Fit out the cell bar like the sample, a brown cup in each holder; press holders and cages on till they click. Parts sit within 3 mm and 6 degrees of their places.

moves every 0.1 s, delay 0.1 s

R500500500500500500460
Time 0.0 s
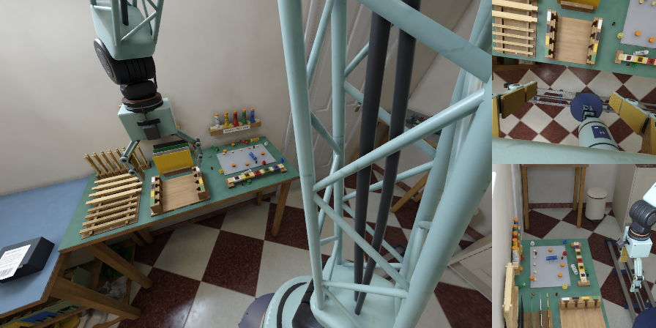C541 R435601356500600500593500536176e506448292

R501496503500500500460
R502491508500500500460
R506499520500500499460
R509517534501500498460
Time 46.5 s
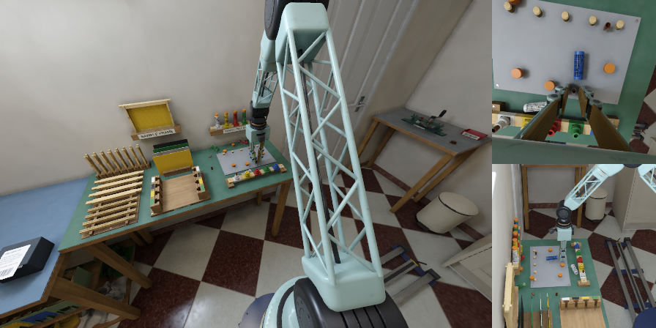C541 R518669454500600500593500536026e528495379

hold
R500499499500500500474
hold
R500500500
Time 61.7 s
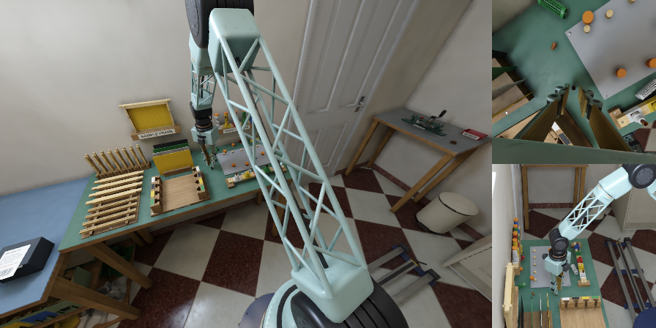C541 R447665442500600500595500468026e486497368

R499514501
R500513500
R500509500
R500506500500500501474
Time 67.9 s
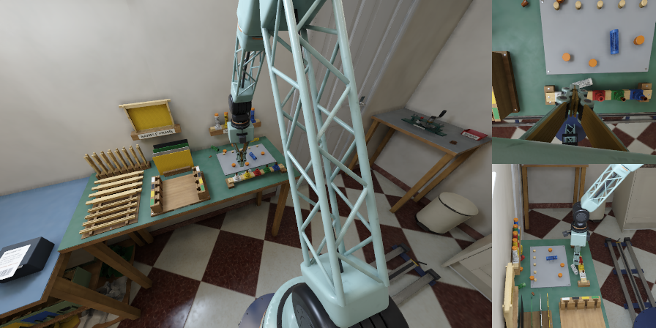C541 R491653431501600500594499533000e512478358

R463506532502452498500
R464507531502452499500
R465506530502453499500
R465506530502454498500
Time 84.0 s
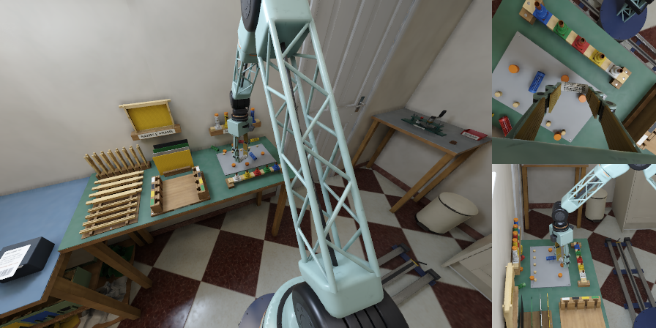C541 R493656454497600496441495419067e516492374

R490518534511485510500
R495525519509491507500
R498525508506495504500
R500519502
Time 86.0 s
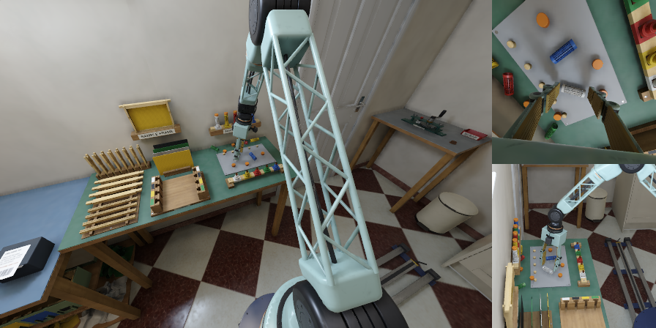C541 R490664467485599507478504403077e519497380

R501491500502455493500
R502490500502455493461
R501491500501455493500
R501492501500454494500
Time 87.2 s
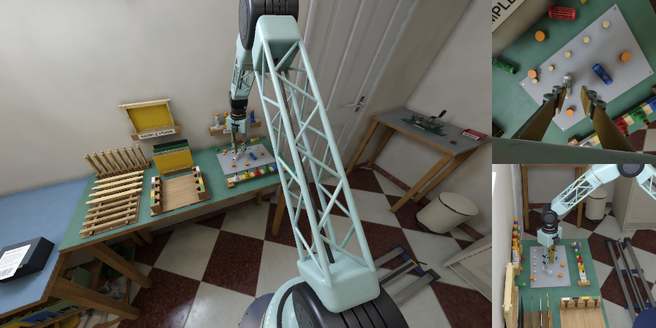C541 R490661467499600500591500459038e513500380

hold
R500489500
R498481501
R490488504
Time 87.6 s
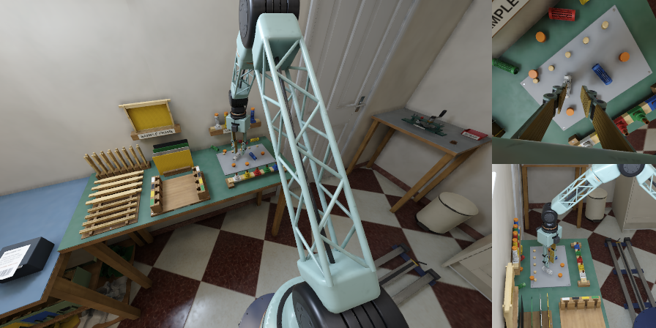C541 R490659467499600500591501459038e513499379

R484505506500499499500
R487515505
R495513501
R499507501500500501500
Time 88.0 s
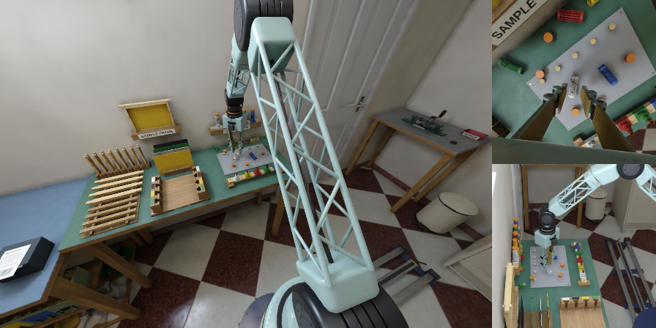C541 R486660469501600500592499460038e510500380

R500503500
hold
hold
R500509500
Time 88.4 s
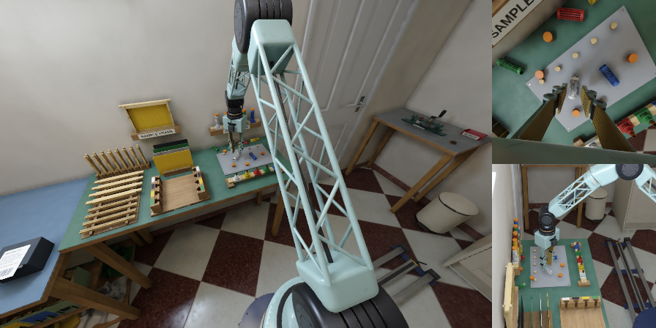C541 R486661469500600500592500460038e510501381

R500517500
R500521500
R500517500
R500512500
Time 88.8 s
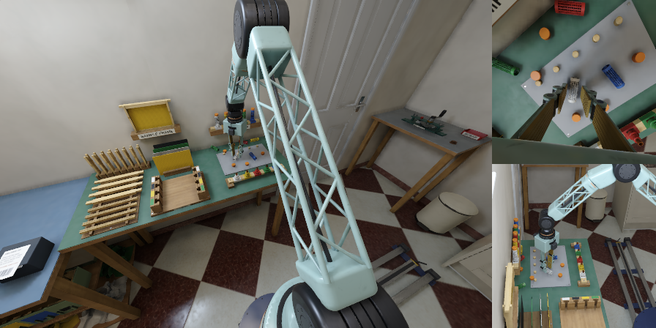C541 R486668469500600499592500460038e509505384

R500509500501500500474
R500504500
hold
hold
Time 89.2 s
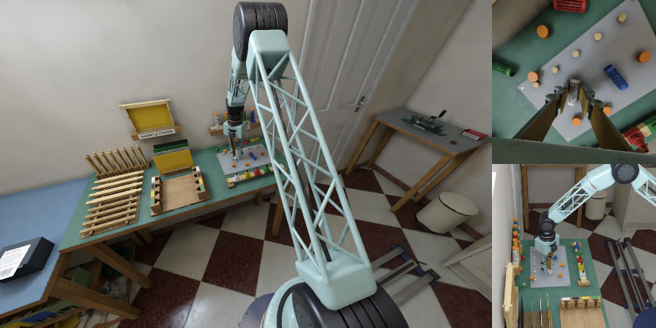C541 R486671469500600500592500460024e509507385

hold
hold
R500498499
R500489496500498499500
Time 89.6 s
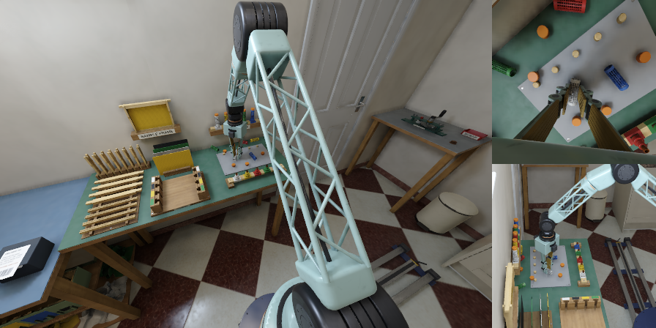C541 R486671469500600500592500460022e509506384

R500480491501495497500
R501479482504483491500
R501484474507472484500
R500490474507468479500
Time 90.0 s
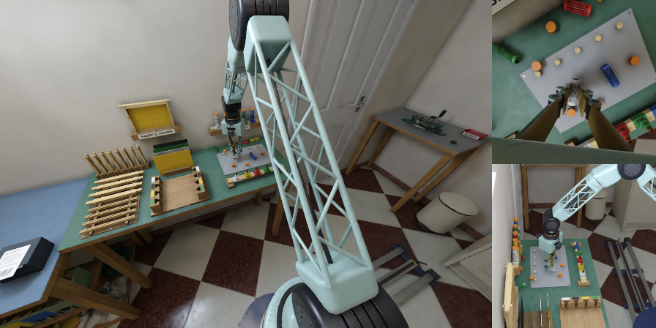C541 R486663461509599507598492482022e504497375

R500492479505468478500
R501495483503468477500
R501495482502468475500
R500494481501467473500
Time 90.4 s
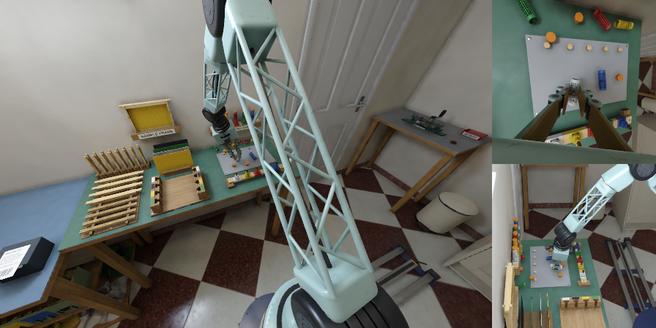C541 R486661454530593521591466523022e495492367

R500493480500466471500
R501493479499465470500
R500493478498466469500
R500493478497468467500
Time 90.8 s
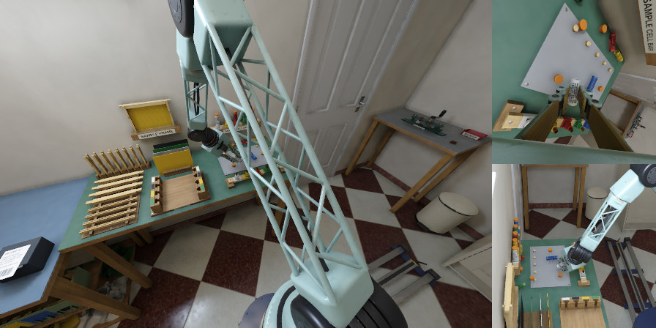C541 R486658445548577542548437561022e481492359

R500494478496469466500
R500493478497470465500
R500493477497471464500
R499493477498473463500
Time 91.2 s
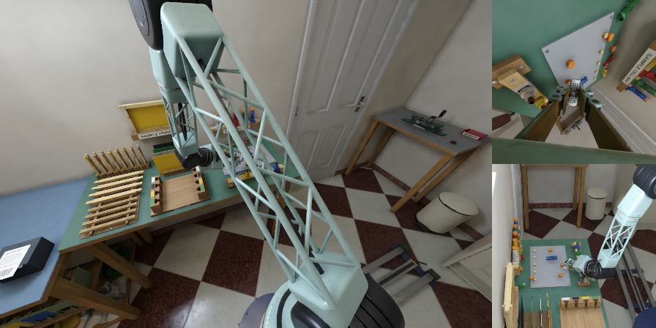C541 R487655435555555563483434573022e466496353

R500493477499475462500
R500493476501477461500
R500493475503480460500
R499495474504483460500
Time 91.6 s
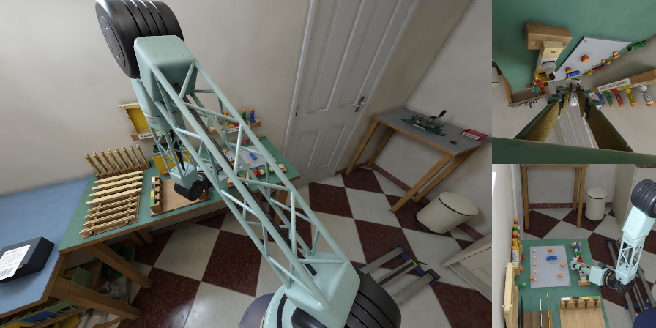C541 R487652424549528582427461557022e450508352

R498496471506487464500
R499499471506492471500
R499507479505497483500
R500510490503500493500
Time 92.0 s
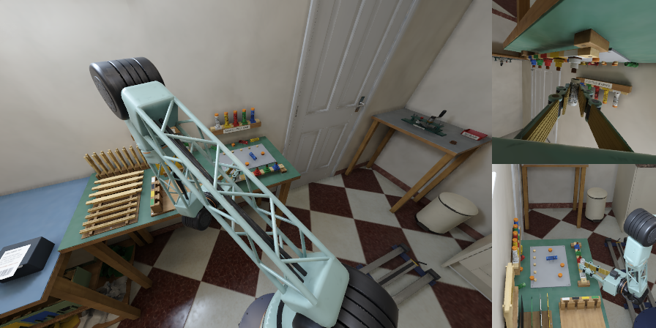C541 R486651412540502592408499540022e430535353

R500507497
R500502499
hold
hold
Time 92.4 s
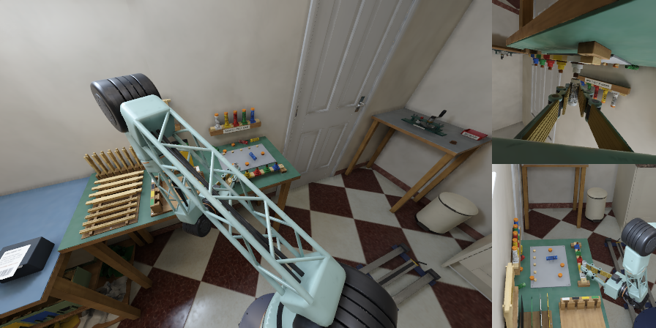C541 R486653411541500591409500541022e428539353

R501505500
R501510499
R500511499
R500509500
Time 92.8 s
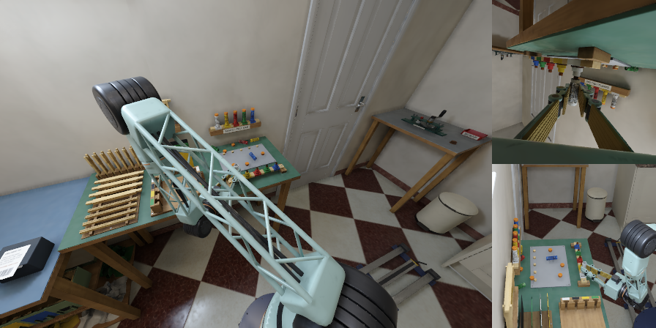C541 R486656410541500591409500541022e427541354

R500506501
R500504502
R500504501
R500507500
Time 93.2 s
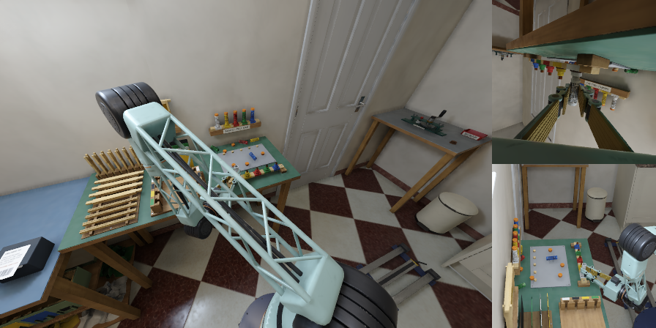C541 R486659411541500591409500541022e426545355

R500510499
R500511500
R500509500
R500507500
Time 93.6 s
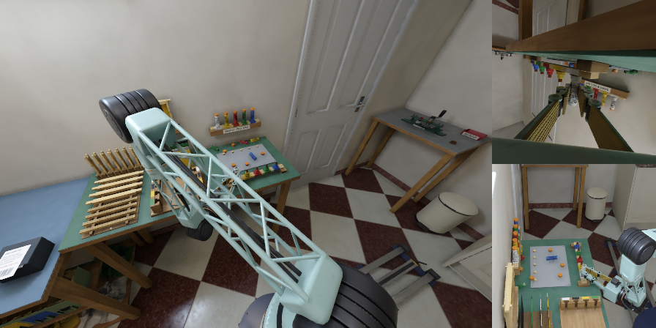C541 R486660411541498591409500541022e425549356

R500503500
R500499500
R500498500
hold
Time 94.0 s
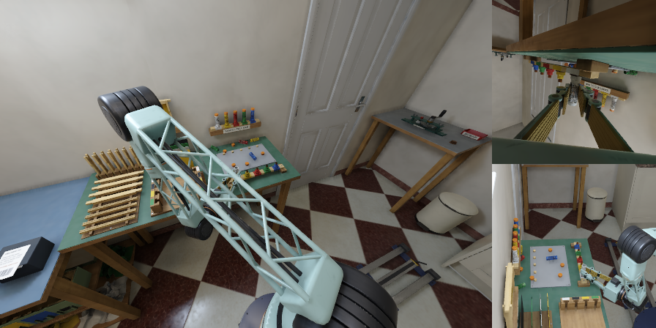C541 R487660411541501591409500541022e426546355

hold
hold
R500498500
hold
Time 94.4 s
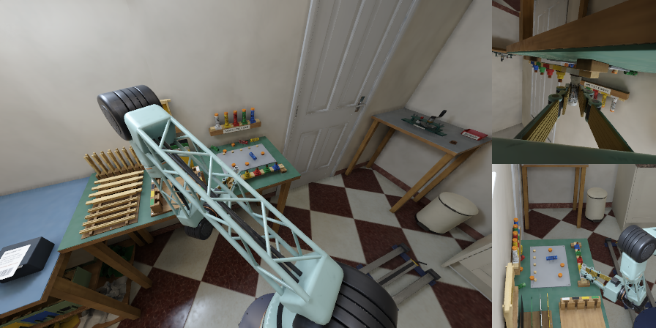C541 R487660411541501591409500541022e426546355

hold
R500498500501500499511
hold
hold
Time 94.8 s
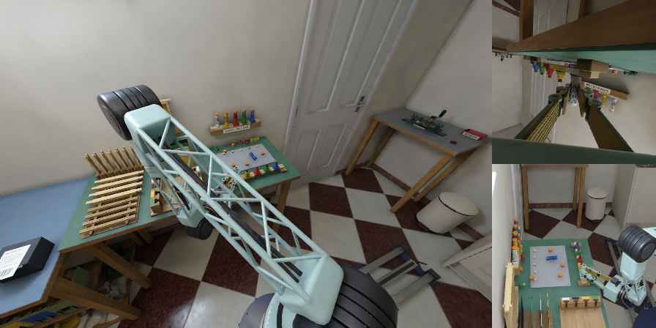C541 R487660411541500591409500541022e426547355

hold
hold
hold
hold
hold
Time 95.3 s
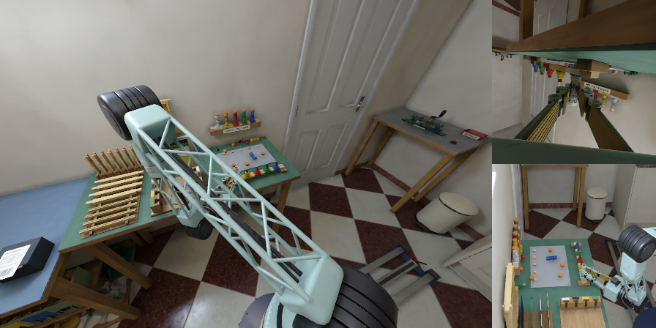C541 R487660411541500591409500541031e426546355

hold
hold
R498496495
R495487488500500501500
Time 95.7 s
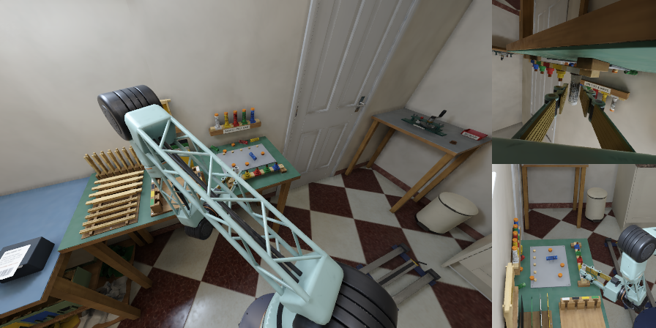C541 R487660411541500591409500541033e426547355

R493478482499501503500
R492471481497503507500
R492467481496504510505
R496469490496506512500
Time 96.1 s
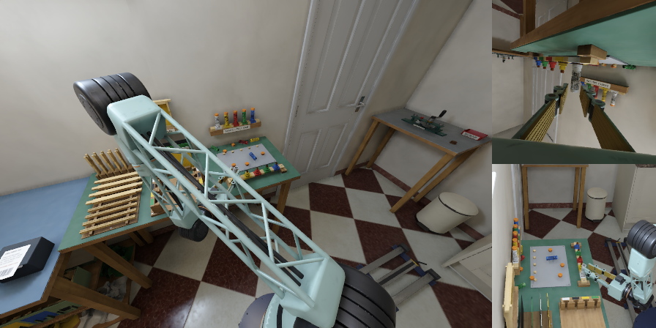C541 R484651404542503591409496542033e425534345

R501474503495508514500
R505477512495509515500
R506476511495508515500
R507479514495508516500
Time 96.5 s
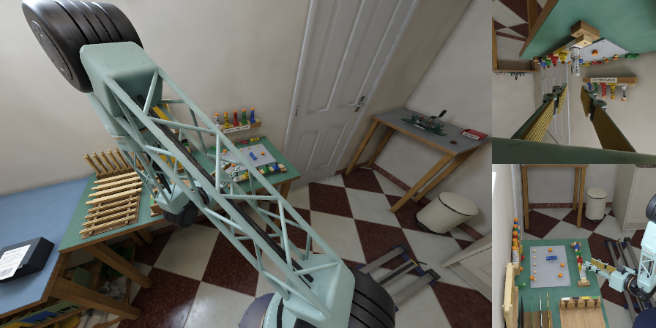C541 R484639404549518586416482551038e437506335

R511480521495511519500
R513481527495514521500
R515483531495516523500
R517485535496519526500
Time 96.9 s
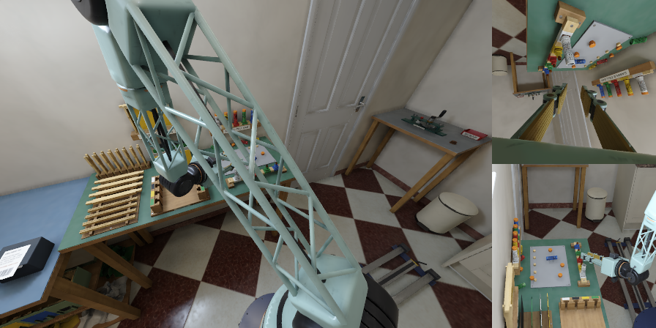C541 R488631412555537575434465566038e460484332

R519489541496521528500
R520495543496523528500
R520499543497524528500
R520506542498524528500
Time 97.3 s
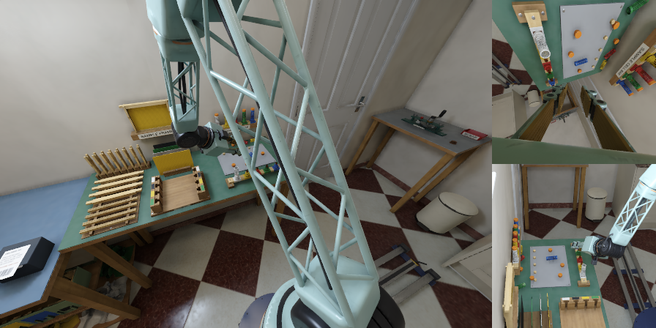C541 R497626431556566550483451585038e490471338

R520510540499525528500
R518516538498526527500
R516520535498525525500
R515523531497524524500
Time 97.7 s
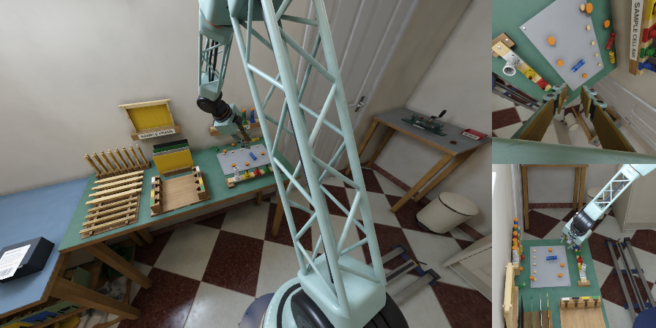C541 R504630446543585530531455584038e502473347

R514525527496524523500
R513529526495525522500
R512537525493525521500
R512543524493523520500
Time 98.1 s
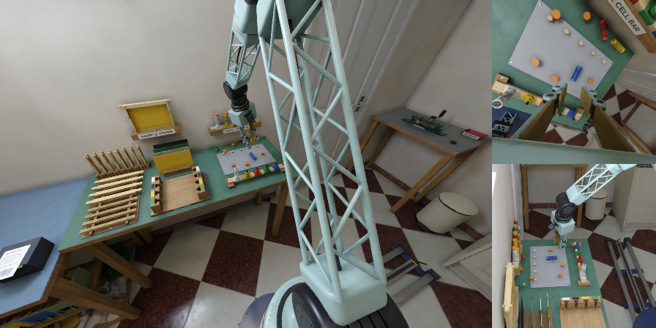C541 R510641461517598509576481563038e519485368

R509543518495516514500
R506537510497509508500
R502530503499504504500
R502522500
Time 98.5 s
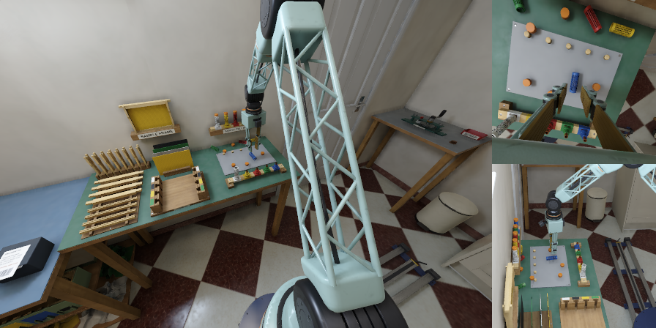C541 R514657469501600500589499545038e526497381

R500510498
R499503498
R499501498500500500500
hold
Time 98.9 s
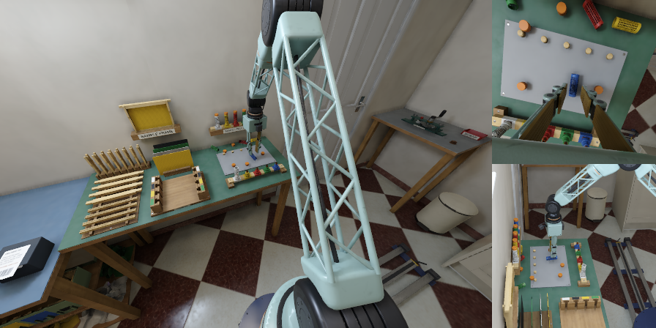C541 R514661469500600500589500545038e526498381

R500503500
R500509500
R500515500
R499518500
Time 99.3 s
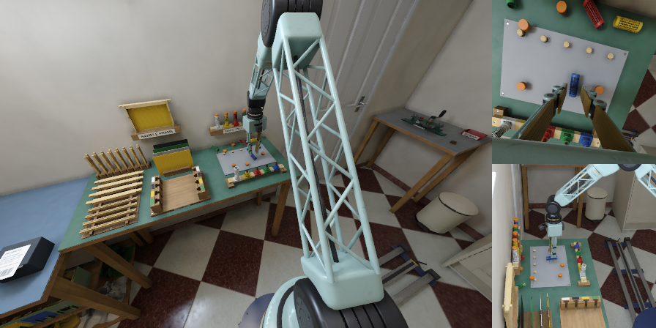C541 R514663469500600500589500545038e526499382

R500515500
R500510500
R500506499500500500474
hold
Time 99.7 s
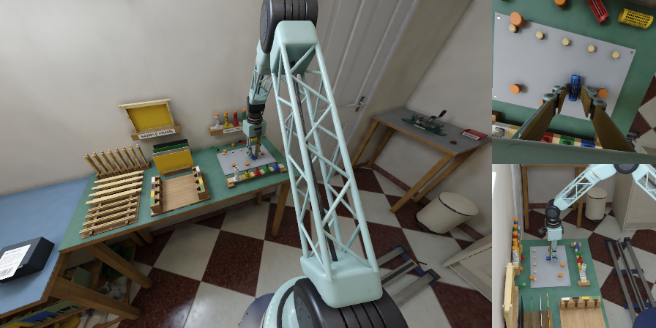C541 R514669469500600500589500545038e526502385

R500501500
hold
hold
hold
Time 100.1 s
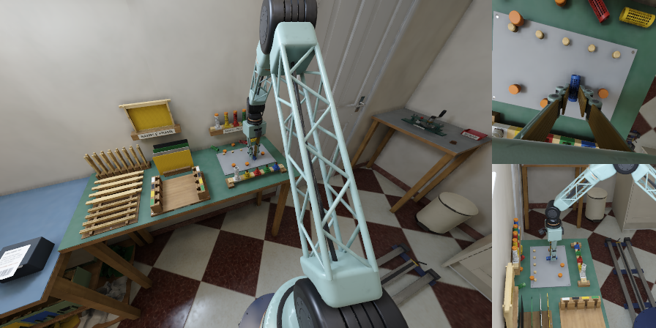C541 R514670469500600500589500545023e526503385

R501497499
R502488498500502501500
R506480495501506504500
R512480488502516511500
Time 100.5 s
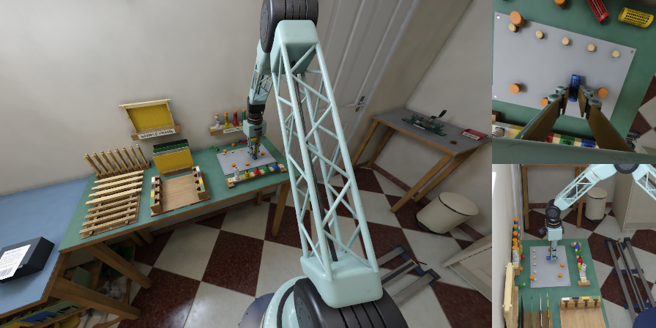C541 R515668468500600500590500544023e526501384

R517485484502526518500
R516490485500529521500
R512493489498527521500
R510495491497526520500
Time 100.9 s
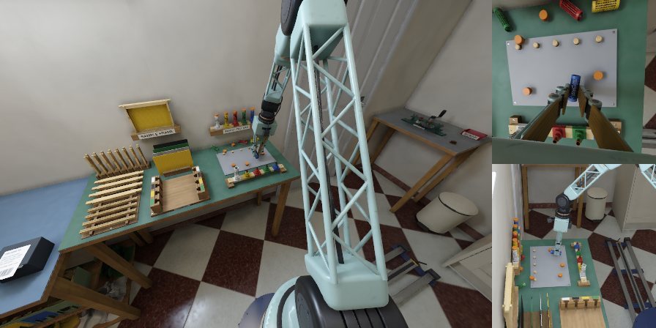C541 R520661462480598507597519513023e539491377

R511495490496527521500
R512495489495528522500
R512494488493529524500
R513493488492530526500
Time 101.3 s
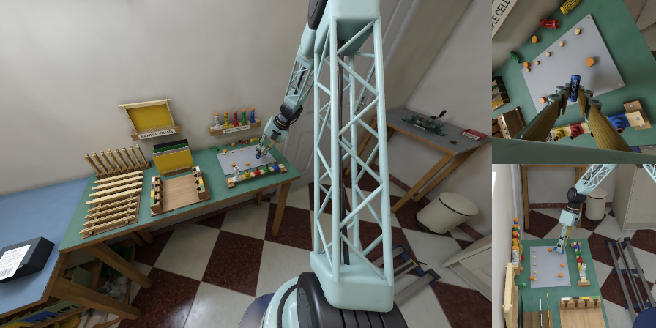C541 R525659458457589515585545473023e554489374

R514493488490531528500
R515493488489531529500
R516493487489530530500
R516493487489529530500
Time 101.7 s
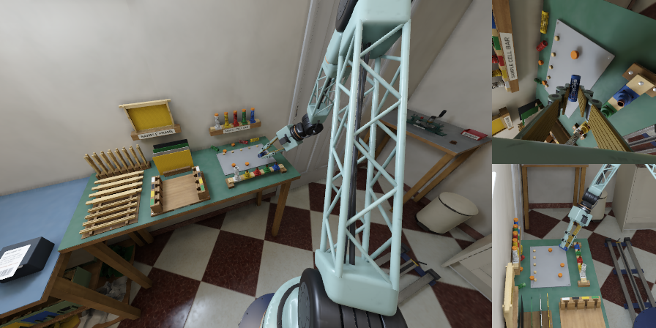C541 R531655452435569532534565432023e575492374

R516492487489527531500
R516493486489526532500
R517493487490525534500
R517492486491523535500
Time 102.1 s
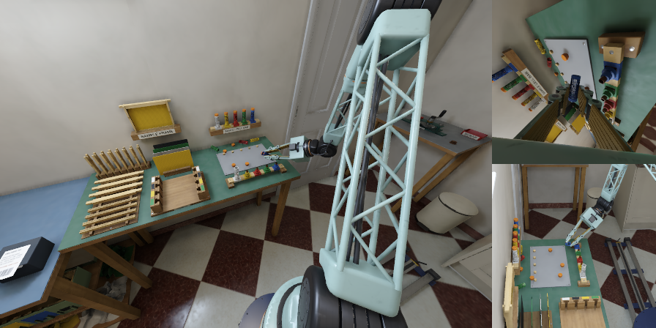C541 R537653446427548550482557420023e587498375

R517493486492520536500
R517493485493518537500
R520495484495514535500
R522497482497510531500
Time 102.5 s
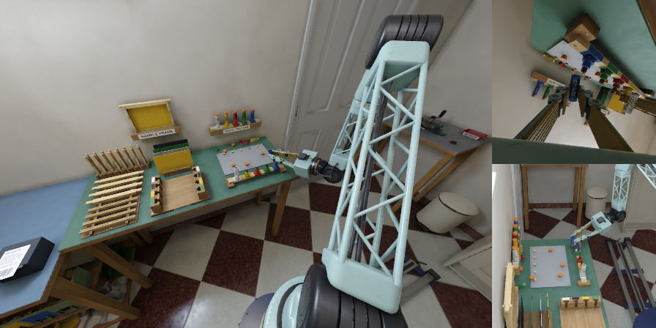C541 R544649440430520569435524428023e603515382

R517503485500505521500
R510509491501502511500
R504508497
hold
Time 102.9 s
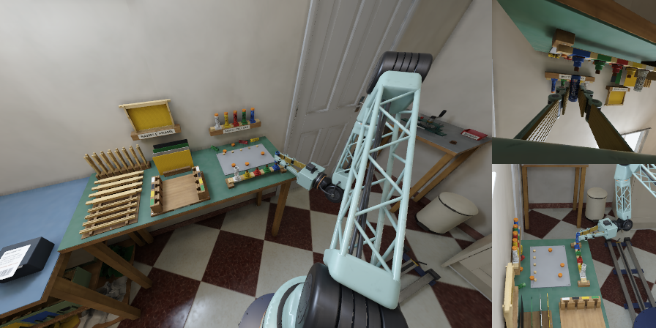C541 R551650433435501576424500435023e615533387

hold
R500500500
R500501500
R500505500
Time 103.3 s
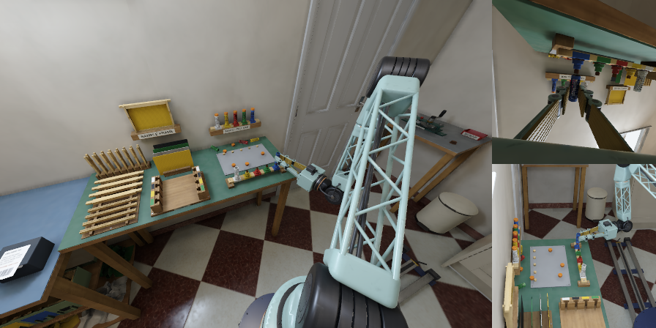C541 R551651433435500576424500435023e616535387

R500509500
R501510500
R500509500
R499506500
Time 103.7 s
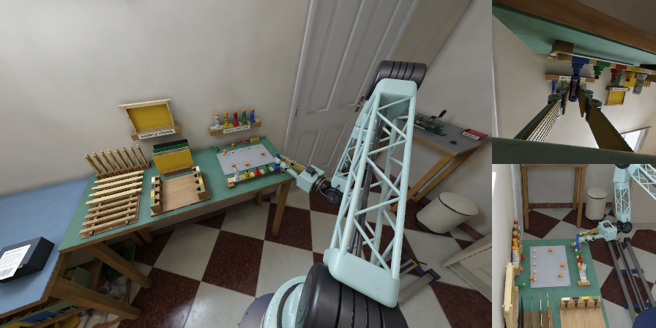C541 R551655433434500576424500434023e617539389

R499504501
R500504501
R500507500
R500510499
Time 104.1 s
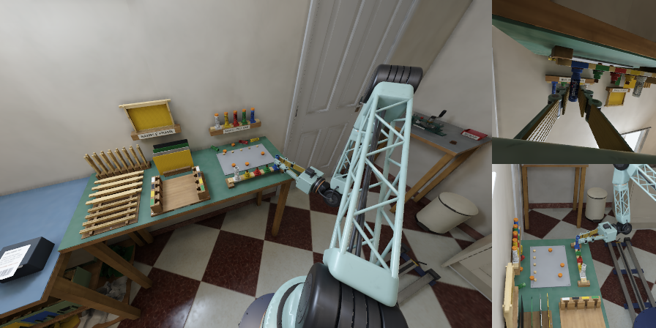C541 R551657434435500576424500435023e617541390

R500511500
R500508500
hold
R500503501
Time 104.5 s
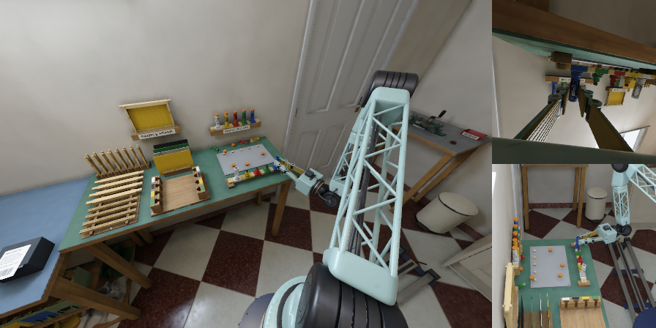C541 R551658434435497576424500434023e618545391

R500499501
R500498500
hold
hold
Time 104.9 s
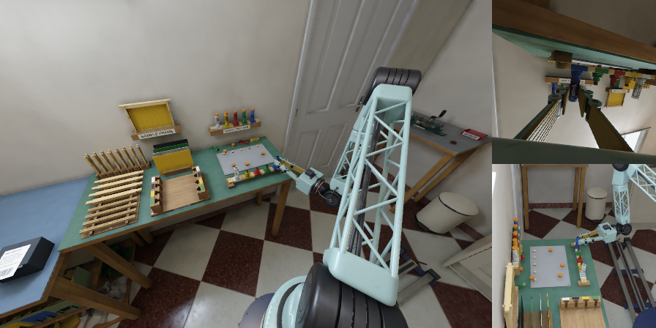C541 R551658434435500576424500435023e618542390

R500499500
R500498500
hold
hold
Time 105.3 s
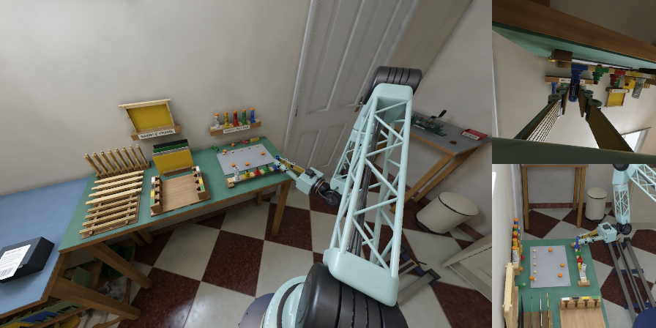C541 R551657434435500576424500435023e618541390

hold
R500494500
R500488500
R500483500
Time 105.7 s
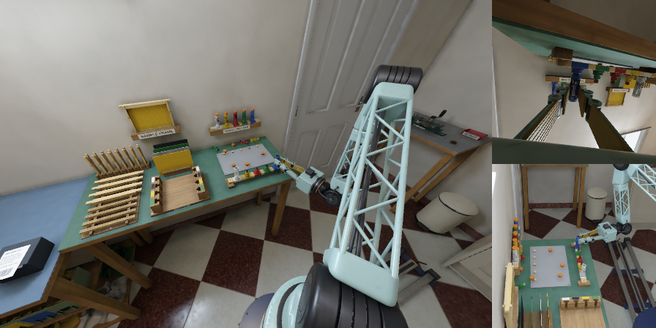C541 R551656433435500576424500435023e617541389

R500482500498500502500
R500488500489499512500
R501496501480500524500
R502501502475500529500
